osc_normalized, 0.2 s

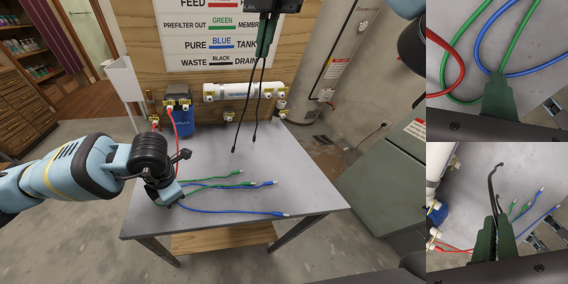R 615 -183 363, 2 0 -100, -67 -74 -1, 5. L 423 84 22, 3 -5 -100, -85 -52 0, 0. Base. Head -7 43. Camera 214 -10 442, 73 -9 -68, -12 -99 0

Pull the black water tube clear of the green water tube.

[-0.116, -0.124, -0.092, -0.003, 0.004, 0.000, 1.00, 0.000, 0.000, 0.000, 0.000, 0.000, 0.000, 0.99, 0.000, 0.000, 0.000, 0.000, 0.000]
